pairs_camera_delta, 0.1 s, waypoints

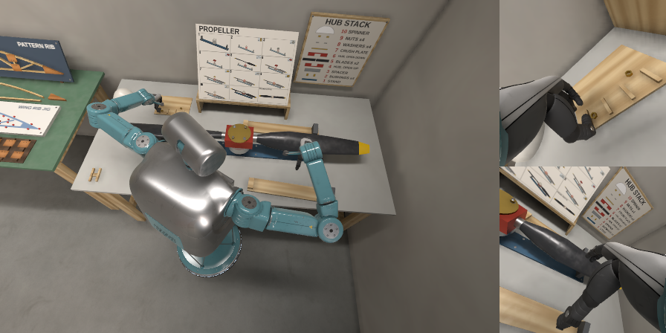R 230 -50 1067, -4 47 88, 31 -83 46, 96, tips 15 -22 118, 21 115 118, 4 117 120. L -565 -372 1488, -4 48 88, 1 88 -48, 13, tips 17 -28 106, 17 -67 108, 6 -43 74. Base. Camera 1199, 4 -47 -88

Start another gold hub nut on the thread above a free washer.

R: position x=+0 y=+0 z=+0 rotation rx=+0.3 ry=+0.2 rz=-0.1 thumb thumb_x=+0 thumb_y=+0 thumb_z=+0 | L: position x=-1 y=+12 z=+22 rotation rx=+0.1 ry=-0.1 rz=+0.2 grip=-1 thumb thumb_x=+0 thumb_y=+0 thumb_z=+0 index index_x=+0 index_y=+0 index_z=+0 middle middle_x=+0 middle_y=+0 middle_z=-1 | base forward=+0 left=+0 turn_left=+0.0
